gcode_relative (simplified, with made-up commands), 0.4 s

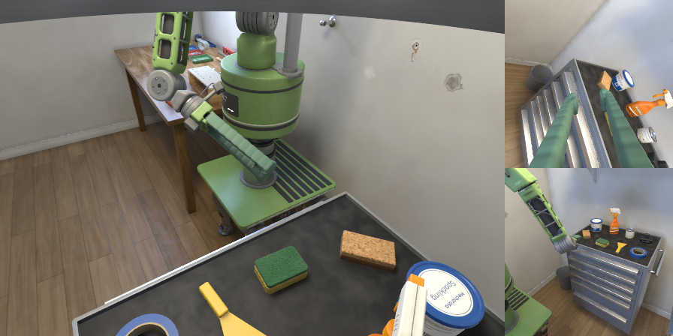R 370 521 1059, -44 75 -49, 20 61 76, 52. Camera 696 995 1511, -41 -67 -62, -86 52 2

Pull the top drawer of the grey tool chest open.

G91 G1 X47.3 Y-8.3 Z-38.7 A13.8 B-1.2 C-7.6 S51.7
